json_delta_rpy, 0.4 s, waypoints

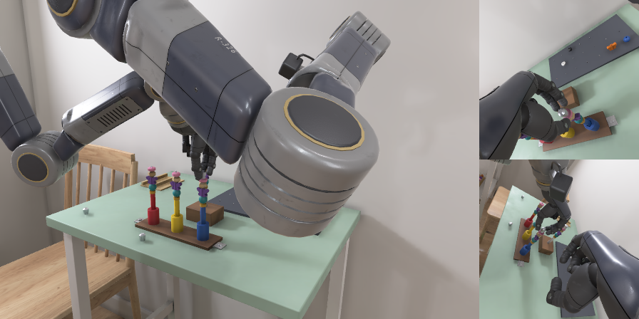R 359 -301 242, 6 16 -98, 34 92 17, 14, tips 17 27 106, 17 67 108, 6 44 74, -10 40 66, -21 39 59. L 378 -134 169, 3 1 -100, -98 -17 -4, 18, tips 15 -30 124, 24 -63 126, 6 -64 125, -10 -40 66, -21 -39 59. Base. Camera -215 -558 391, 84 47 -26, 49 -87 2

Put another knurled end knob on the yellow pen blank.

{"right": {"position": {"x": -0.1, "y": 0.0, "z": 0.0}, "grip": 0.15, "thumb": {"thumb_x": 0.0, "thumb_y": 0.1, "thumb_z": 0.0}, "index": {"index_x": 0.0, "index_y": -0.2, "index_z": -0.1}, "middle": {"middle_x": -0.3, "middle_y": 0.2, "middle_z": -0.2}, "ring": {"ring_x": -0.1, "ring_y": 0.0, "ring_z": -0.5}, "little": {"little_x": 0.2, "little_y": -0.1, "little_z": 0.0}}, "left": {"position": {"x": -0.1, "y": -0.1, "z": 0.1}, "rotation": {"roll": 0.1, "pitch": -0.1, "yaw": -0.2}, "grip": 0.02, "thumb": {"thumb_x": 0.0, "thumb_y": -8.5, "thumb_z": 0.1}, "index": {"index_x": -0.9, "index_y": 11.3, "index_z": 0.2}, "middle": {"middle_x": 0.0, "middle_y": 8.7, "middle_z": 0.1}, "little": {"little_x": 0.3, "little_y": -0.2, "little_z": 0.1}}}
